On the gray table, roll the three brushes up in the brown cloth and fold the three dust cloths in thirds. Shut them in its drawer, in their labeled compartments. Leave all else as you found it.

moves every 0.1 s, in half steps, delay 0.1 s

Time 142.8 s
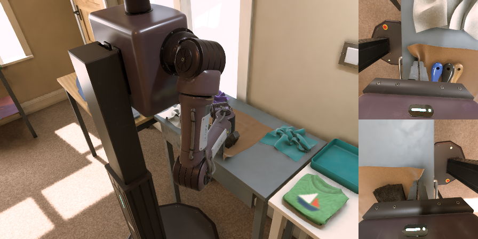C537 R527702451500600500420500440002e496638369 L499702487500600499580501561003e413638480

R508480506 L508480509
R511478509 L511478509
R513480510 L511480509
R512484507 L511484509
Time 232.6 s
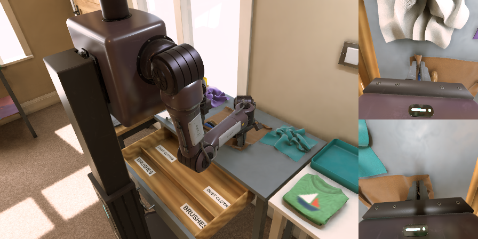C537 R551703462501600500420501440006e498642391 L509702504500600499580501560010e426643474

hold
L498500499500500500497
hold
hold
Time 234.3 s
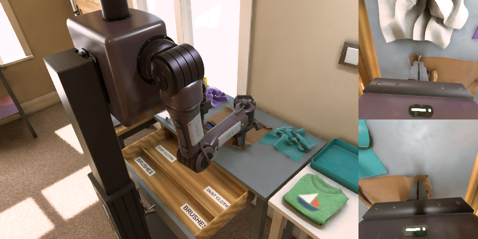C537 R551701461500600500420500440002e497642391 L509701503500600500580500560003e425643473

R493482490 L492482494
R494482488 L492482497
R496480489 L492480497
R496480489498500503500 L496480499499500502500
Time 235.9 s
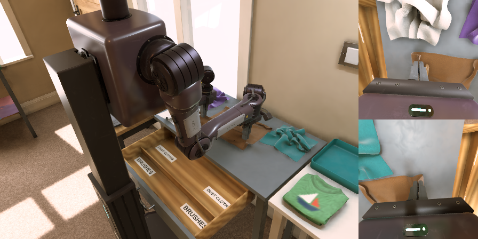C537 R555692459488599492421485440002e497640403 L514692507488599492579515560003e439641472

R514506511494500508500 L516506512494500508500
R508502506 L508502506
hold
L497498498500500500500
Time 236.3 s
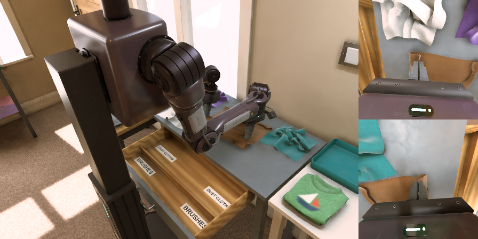C537 R558693462483598488422479441002e502638407 L517693510483598488578521559003e446639476

hold
hold
hold
hold
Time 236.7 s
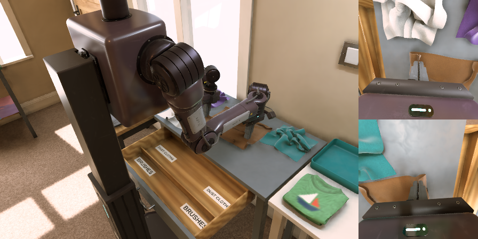C537 R557693461483598488422480441002e502638407 L517693509483598488578521559003e446639476

hold
R500502500496500502500 L500502500499500502500
R503506502494500505500 L503506502496500505500
R508508503495500506500 L506508505494500505500
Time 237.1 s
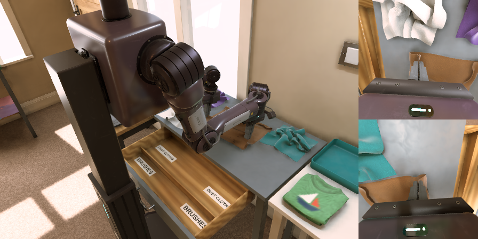C537 R557693462482597486422478441002e503638407 L517694510482597487578522559003e447639476

R506510502496500505500 L508506506495500504500
R503508502 L504506505
R500508500 L500508503e499500514
R500508500500500500500 L499510502
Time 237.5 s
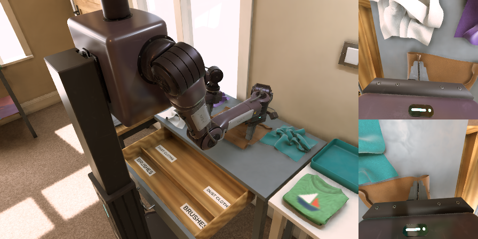C537 R559696463479597484423474442002e506637409 L519696511480597484577526558003e450638478

R500508500 L500508500
L502504501
hold
hold
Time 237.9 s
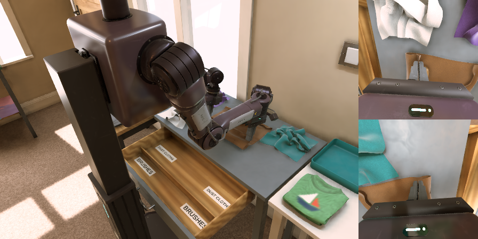C537 R559697463479596484423474442002e508637409 L519697511480597484577526558003e450638480

R498498499
hold
hold
hold
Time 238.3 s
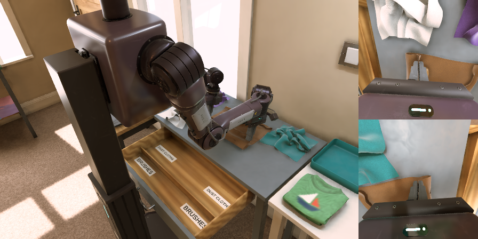C537 R559697463479597484423474442002e508637409 L519697511480597484577526558003e450638480

hold
hold
R498498499500500500511 L498498499500500500514
L498498499500500500511
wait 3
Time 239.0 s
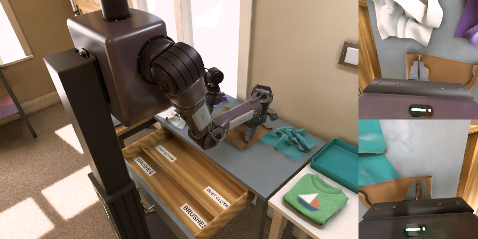C537 R559697463479596484423474442013e508637409 L519697511480597484577526558011e450638480

hold
hold
hold
hold
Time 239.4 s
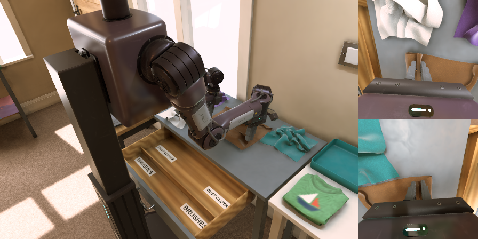C537 R559697463479596484423474442013e508637409 L519697511480597484577526558014e450638480

hold
hold
R503500502504500495500 L503500502502500497500
R507502508506500492500 L508502506506498492500
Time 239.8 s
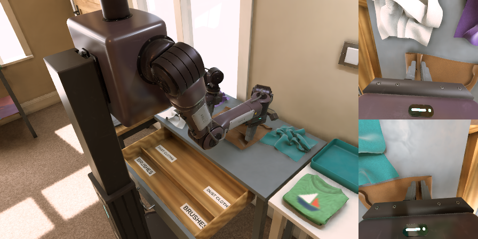C537 R559697463480597484423474442013e508637409 L519697511480597484577526558014e449638480

R508502509507500490500 L510502507509498492500
R508500509507500490500 L510500507509500492500
R511500508507500490500 L513500510507500490500
R514502511507500490500 L516502512506500489500
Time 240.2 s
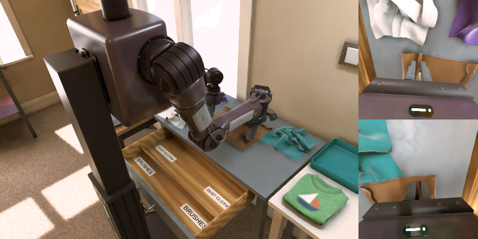C537 R562698465486599489421483441013e508637407 L522698513486599490578517560014e447639481

R515502514507500490500 L517502513507500490500
R515498517507500490500 L519498515507500490500
R518490526507500490500 L532490517507500490500
R519482537507500490500 L547484518507500490500
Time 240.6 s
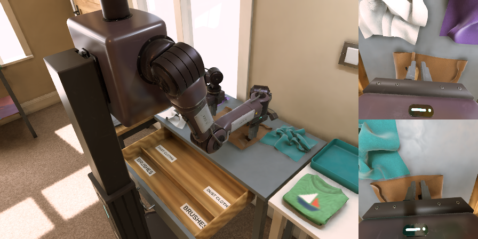C537 R565698469493600495420492440013e511637406 L526698517493600495579508561014e448638484

R520478546507500490500 L553480520507500490500
R522480544507500490500 L553480520506500492500
R526486545505500494500 L553486520505500494500
R530494546504500495500 L553492520504500495500
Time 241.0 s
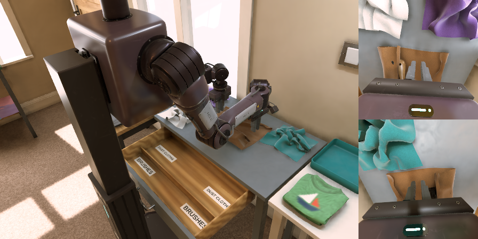C537 R570694477500600499420499440013e514635408 L537695521499600499579501561014e453635487

R532496547504500495500 L553494520504500495500
R530498543504500495500 L549494518504500495500
R518496526 L528496509
hold
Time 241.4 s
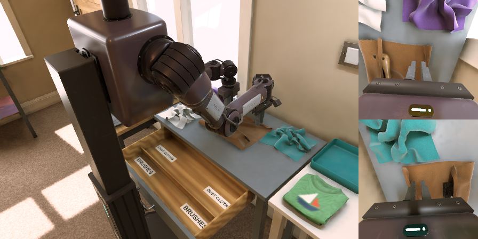C537 R577694488503600501420503440013e523629415 L549694525502600502579497561014e463629493

L497496498
hold
hold
hold
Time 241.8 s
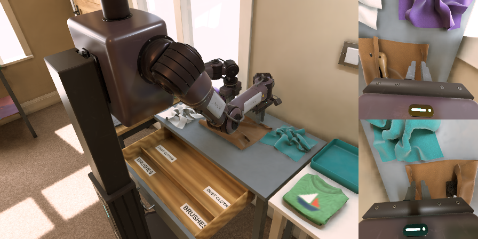C537 R578694489503600502420504440013e523628416 L550694525502600502579497561014e464628493

R500500500
hold
hold
hold
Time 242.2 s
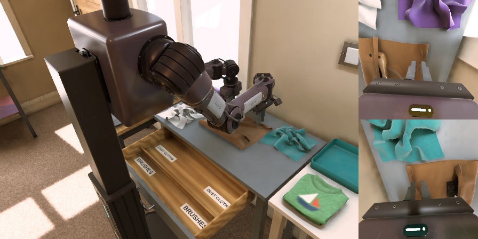C537 R578694489503600502420504440013e524628416 L550694526502600502579497561014e464628493

R500500497500500500522 L500500500500500500522
R503504502500500503500 L502504501
R505504504 L503506502
R505504504499500502500 L503506502497500500500
